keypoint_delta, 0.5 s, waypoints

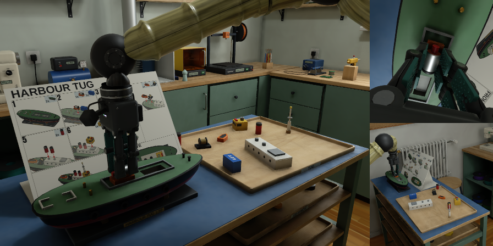R -137 291 596, 1 100 -1, -60 1 80, 23. Camera 407, 0 31 95, 100 1 0

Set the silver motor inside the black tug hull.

R500512500487500518515500481
